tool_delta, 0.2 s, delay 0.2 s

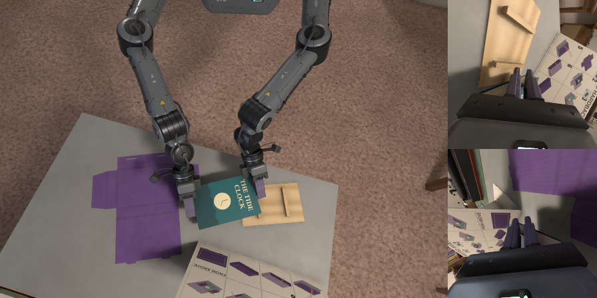R -60 810 110, 14 67 -73, -19 74 65, 13. L 167 811 173, 26 67 -69, 18 -74 -65, 13. Base. Camera 890, 5 93 37, 100 -6 0

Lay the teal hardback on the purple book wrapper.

R489497499500499501499 L492500496500499499499 B496486492
